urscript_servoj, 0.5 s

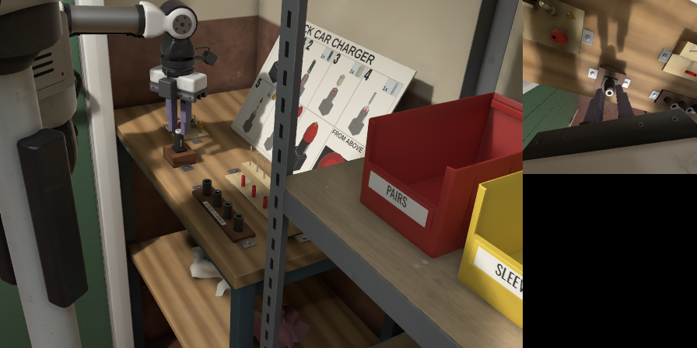R joints -66 98 92 105 82 87 -37, 716 112 930, -1 0 -100, -4 -100 0, 22. Torso joints 642. Base. Camera -182 -533 1447, 78 39 -49, 47 -88 5
servoj([-1.1493, 1.7181, 1.6048, 1.8360, 1.4272, 1.5104, -0.6406])
rq_move(205)
set_torso([0.642])
set_base([0.000, 0.000, 0.0000])

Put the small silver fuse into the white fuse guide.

servoj([-1.1361, 1.7329, 1.5874, 1.7977, 1.4060, 1.5293, -0.6176])
rq_move(212)
